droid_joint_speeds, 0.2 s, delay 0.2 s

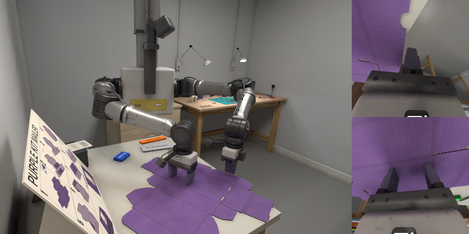R joints 90 3 -101 59 -84 80 -73, 623 24 15, 0 0 -100, -78 -62 0, 62. L joints 100 33 -117 80 103 -71 -99, 614 232 13, 0 0 -100, -62 78 0, 0. Torso joints 397. Base. Camera 1235 -204 437, -91 29 -29, 29 95 4

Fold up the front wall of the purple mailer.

[0.00, 0.01, 0.00, 0.01, 0.00, 0.00, 0.00, 0.34, -0.01, -0.06, 0.02, -0.05, 0.01, -0.02, 0.00, 1.00, -0.001, 0.000, 0.000, 0.00]
